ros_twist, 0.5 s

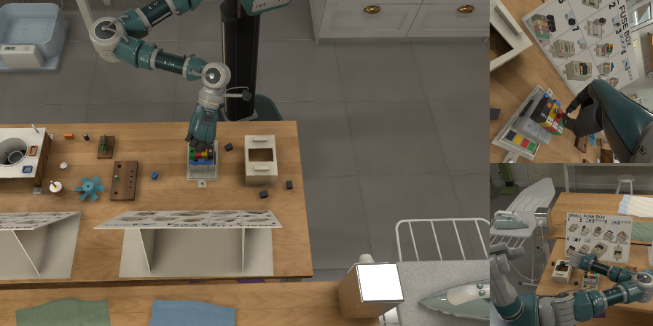R 447 -363 98, -7 -39 -92, 94 -33 7, 1, tips 15 33 124, 16 54 126, 7 44 66, -10 41 60, -21 40 54. Base. Camera 1096 -512 1172, -44 21 -87, 38 92 2

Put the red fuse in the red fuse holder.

twist: {linear: {x: 0.000, y: 0.001, z: -0.009}, angular: {x: 0.00, y: 0.00, z: 0.00}}
gripper: {position: 0.000}
thumb: {thumb_x: 0.000, thumb_y: 0.000, thumb_z: 0.000}
index: {index_x: 0.000, index_y: 0.000, index_z: 0.000}
middle: {middle_x: 0.000, middle_y: 0.000, middle_z: 0.000}
ring: {ring_x: 0.000, ring_y: 0.000, ring_z: 0.000}
little: {little_x: 0.000, little_y: 0.000, little_z: 0.000}
cmd_vel: {linear: {x: 0.000, y: 0.000}, angular: {z: 0.000}}
